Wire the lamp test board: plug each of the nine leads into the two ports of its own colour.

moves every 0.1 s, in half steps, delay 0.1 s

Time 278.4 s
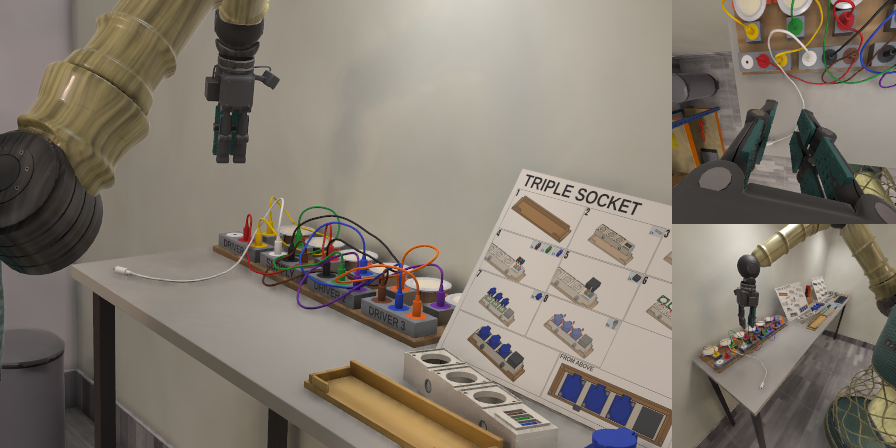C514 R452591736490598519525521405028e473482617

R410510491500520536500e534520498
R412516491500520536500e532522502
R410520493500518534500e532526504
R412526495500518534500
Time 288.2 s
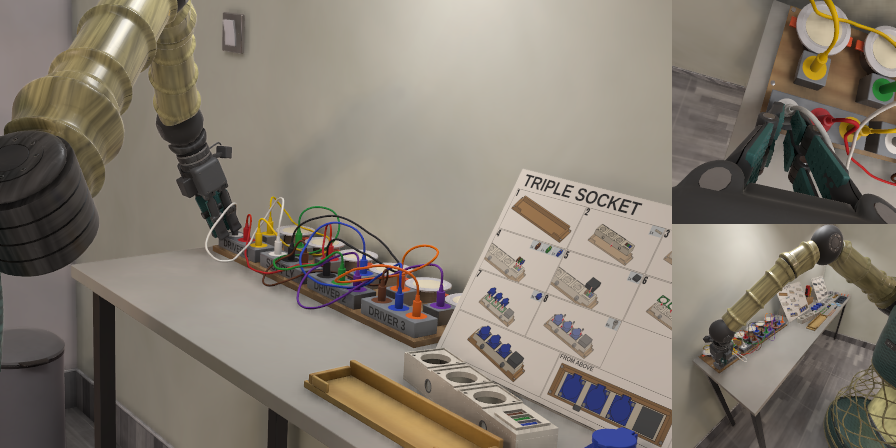C514 R450636773535591524557501418011e433517660

R498500500
R498496498
hold
hold
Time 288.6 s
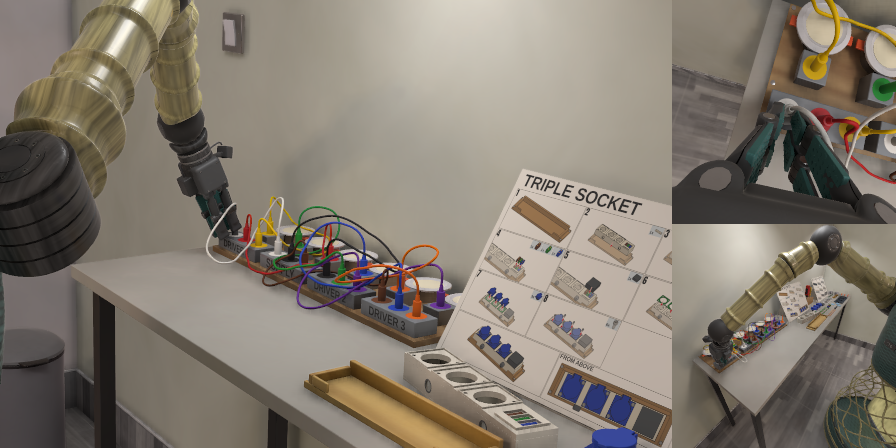C514 R450636773534591523556500417011e434517659

R498498500500500500500
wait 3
R500500500
hold
hold
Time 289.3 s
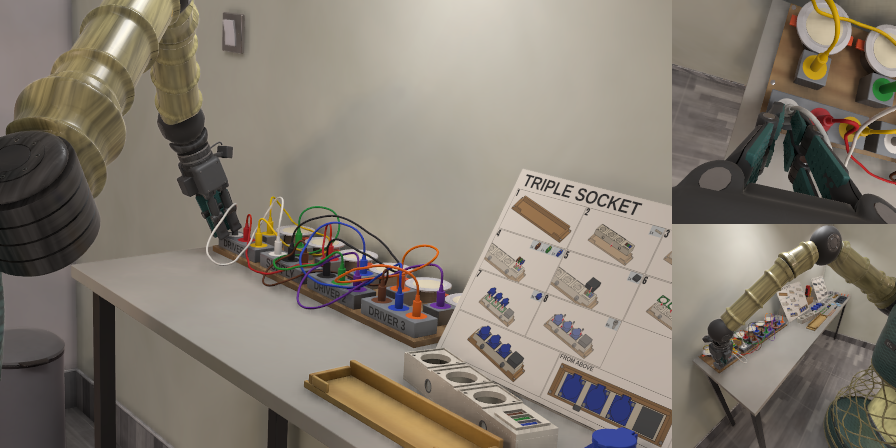C514 R450636773534591523556500417011e434517659

hold
R498500500500500500516
hold
hold
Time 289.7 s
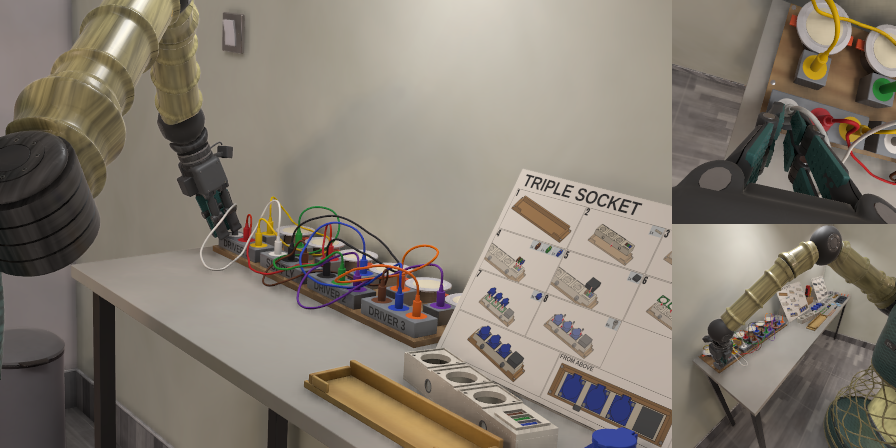C514 R450636773534591523556500417013e434517659

hold
R500498498
R494494496
R484490491
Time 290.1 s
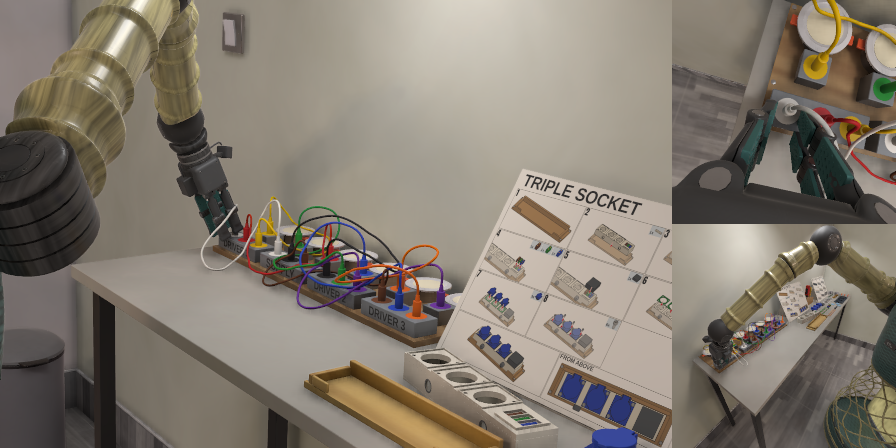C514 R450636773534591523556500417028e434517659

R473486482
R461478476
R448464471
R440452466
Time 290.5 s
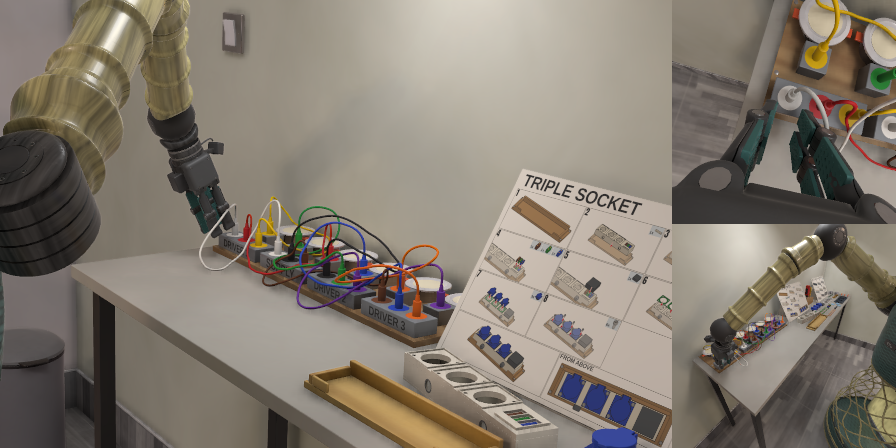C514 R445633770534591523557500418028e430512657

R442436465e476440465
R446424461e480434457
R459422450
R466426436498500502500
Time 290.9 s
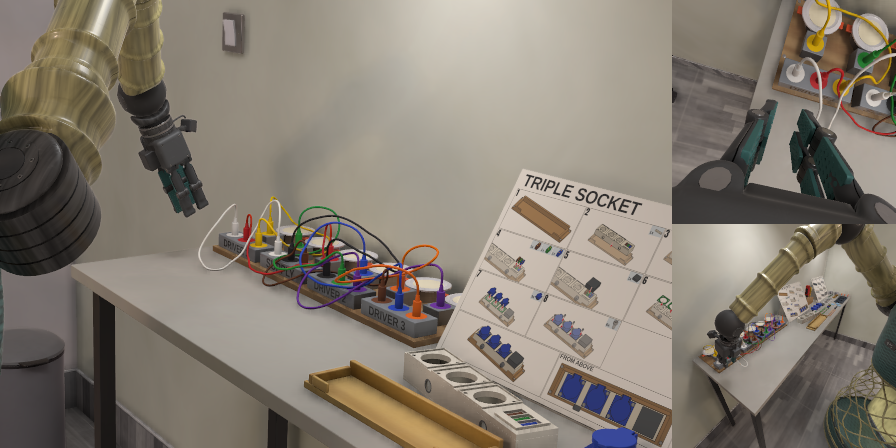C514 R433620762534591524557500418028e424499650

R474432424
R483440415
R489444411e496428426
R489446409e500432424
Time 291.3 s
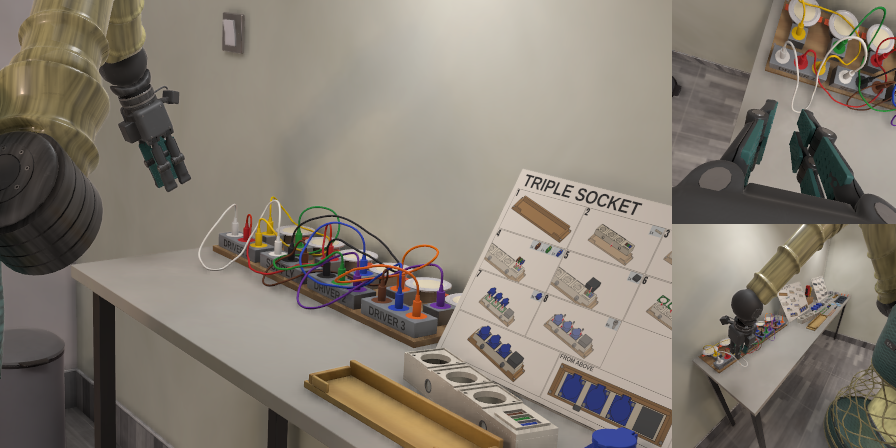C514 R427606746533591523557500418028e419483636

R491448409e499436422
R491450409e499440420
R493454413e500446424
R494460424e502454430
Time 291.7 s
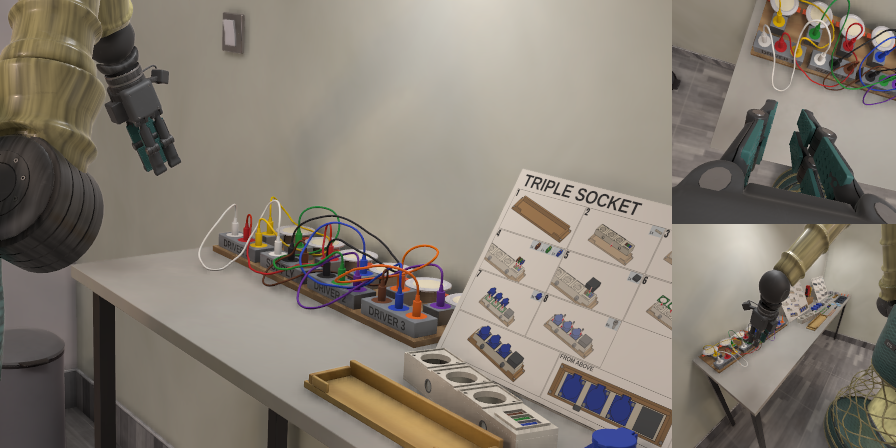C514 R425594727533591524557500418028e418468619

R496466438
R497474452
R498484468
R499492482
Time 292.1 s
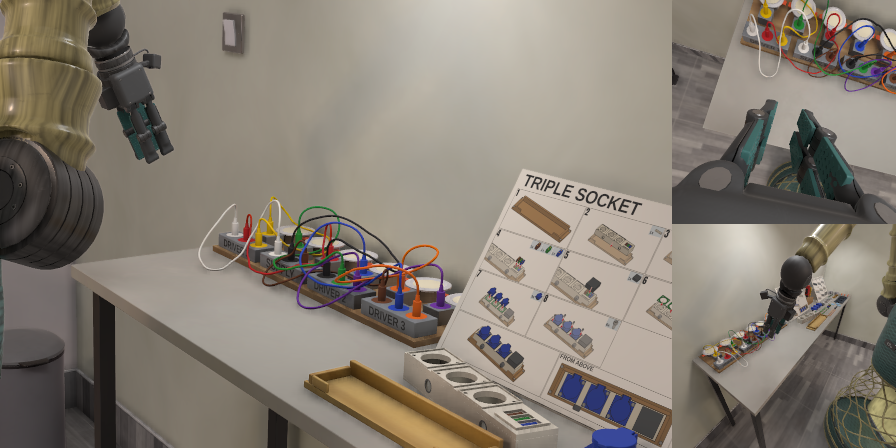C514 R424587713534591523557500418028e418460605

R498496494
R500498498500500500500
hold
hold
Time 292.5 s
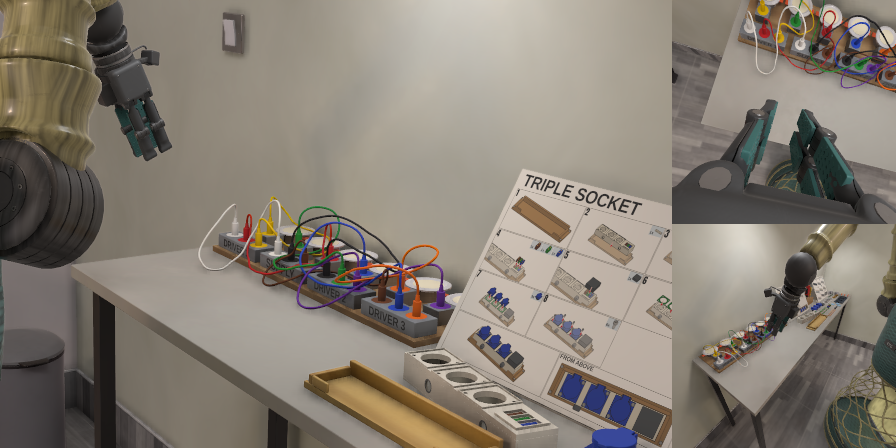C514 R424586710533591523557500418028e418459603

R506504498500500502494
R514508497498500502500
R529516492496500504500
R541524486496500506500e546504505
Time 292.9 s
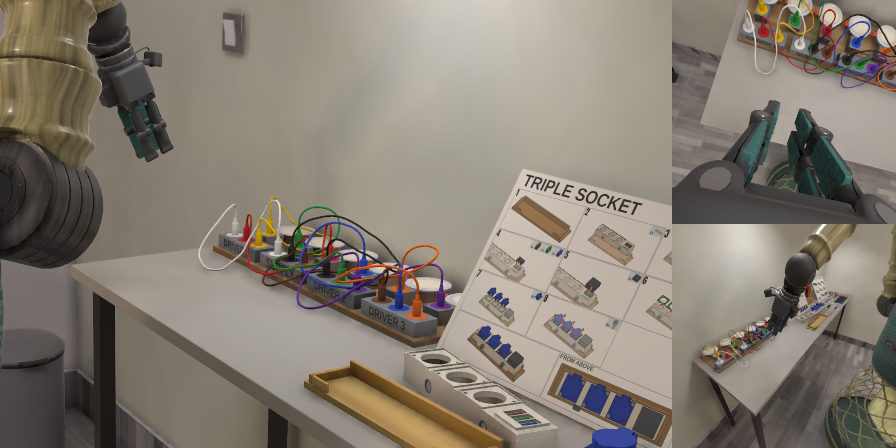C514 R425587710533592523557500418022e419459603

R557536479498500506500e554506505
R570544476498500504500e556508507
R580550473496500504500
R584554471496500506500
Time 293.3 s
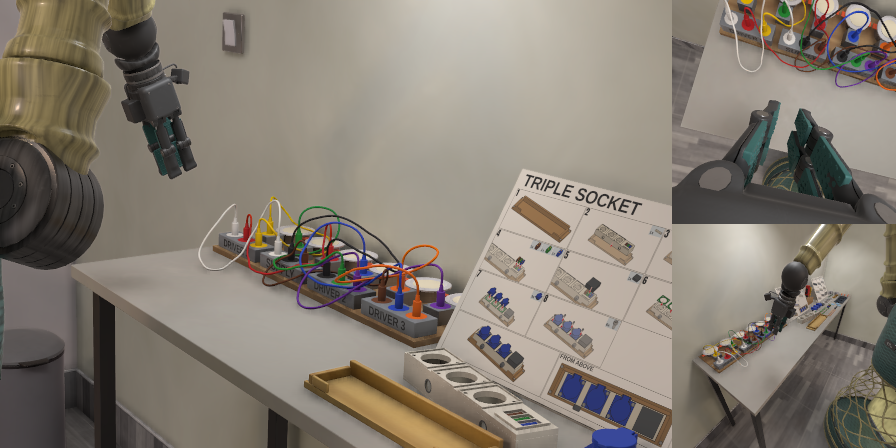C514 R437594706529593520557500418022e430460605

R588556469496500506500
R590554469498500506500e568518508
R590554471498500504500e572522508
R588556471496500504500
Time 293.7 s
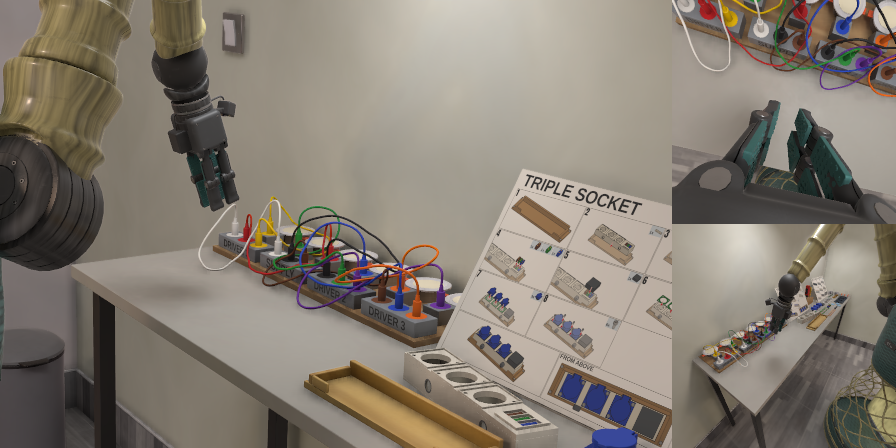C514 R456606700525595518557500418022e445464606

R588556473496500504500
R590554475496500504500
R589554479496500504500e580538505
R591554485498500506500
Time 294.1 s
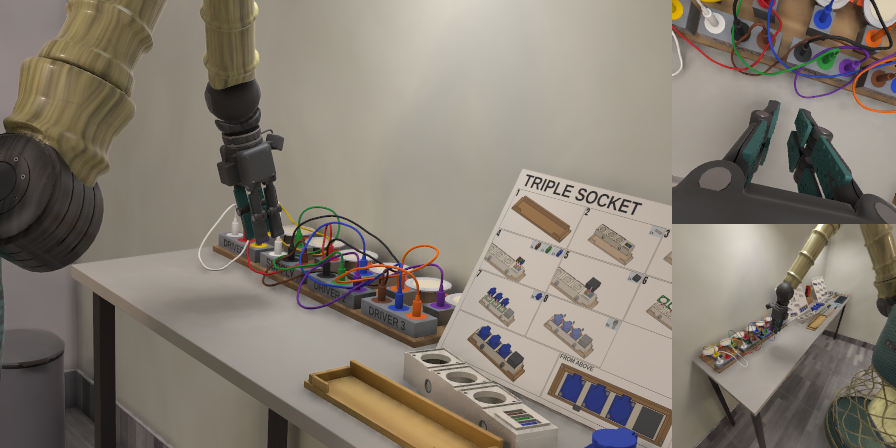C514 R476618694522597515557500418022e460470608

R586548501498500504500
R575540518
R558526529
R544516529500500500500
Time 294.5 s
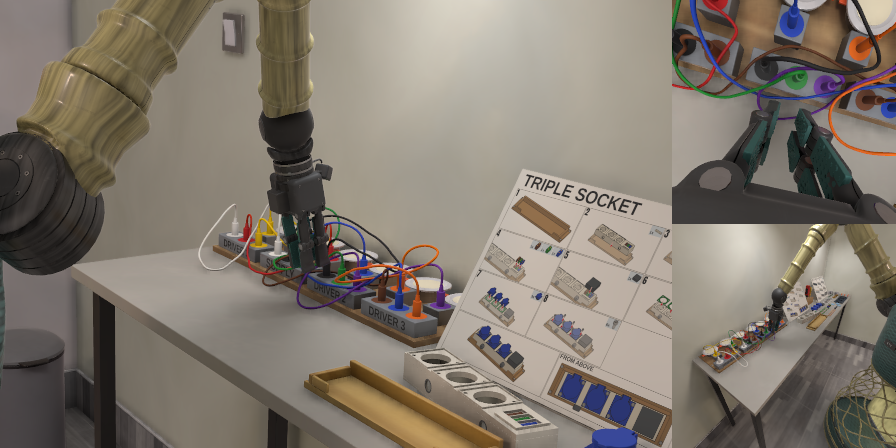C514 R494629694518597513557500418022e477480610

R531506522e530524506
R519502513e516514503
R508500506e504506502
Re498500502
